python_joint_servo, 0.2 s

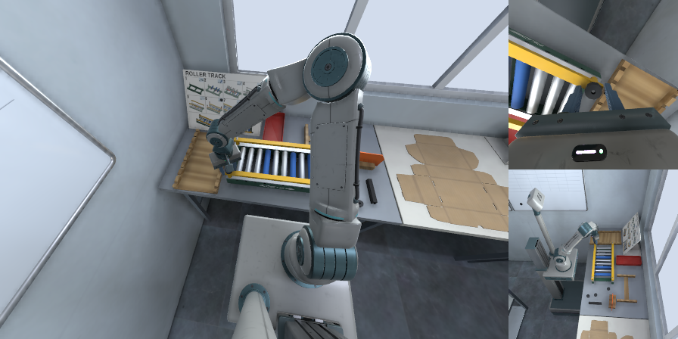R joints -6 40 53 119 -47 45 -124, 352 322 110, 0 0 -100, -54 84 0, 42. Torso joints 555. Base. Camera -9 160 731, 52 7 -85, 14 -99 0
arm.servo_j([-0.099, 0.698, 0.933, 2.076, -0.819, 0.787, -2.160])
arm.gripper.move(0.042)
torso.move(0.555)
base.move(0.000, 0.000, 0.000)

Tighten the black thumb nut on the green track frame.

arm.servo_j([-0.100, 0.699, 0.932, 2.075, -0.819, 0.787, -2.160])
arm.gripper.move(0.002)
